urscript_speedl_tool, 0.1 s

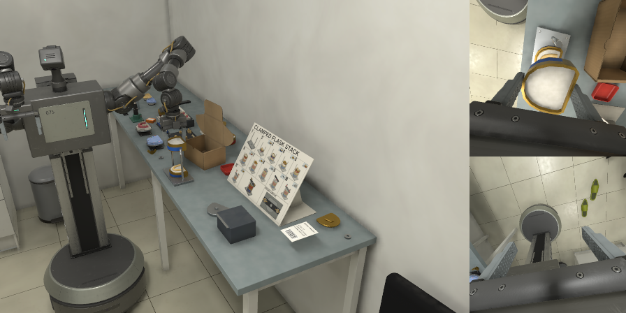R -824 689 1519, 0 100 0, -90 0 -45, 110. L -281 853 1792, 0 100 0, 89 0 45, 77. Base. Camera 1039, 0 46 89, 100 1 0

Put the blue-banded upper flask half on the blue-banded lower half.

speedl(in_tool([0.000, 0.000, 0.000, 0.00, 0.00, 0.00]), a=5) # right
rq_move(0) # right
speedl(in_tool([-0.001, -0.003, 0.216, 0.00, 0.00, 0.00]), a=5) # left
rq_move(112) # left
set_base([0.000, 0.000, 0.00])
